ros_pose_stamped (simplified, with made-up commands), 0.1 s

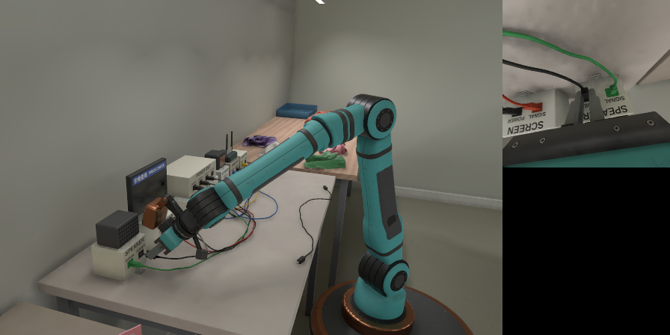R 510 664 51, 67 23 -71, -32 95 1, 11. Camera -219 1263 602, 54 -78 -31, -81 -58 4
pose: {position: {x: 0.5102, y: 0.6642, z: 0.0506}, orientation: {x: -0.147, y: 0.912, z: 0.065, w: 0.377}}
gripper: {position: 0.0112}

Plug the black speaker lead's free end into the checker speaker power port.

pose: {position: {x: 0.5158, y: 0.6667, z: 0.0498}, orientation: {x: -0.147, y: 0.912, z: 0.065, w: 0.377}}
gripper: {position: 0.0002}
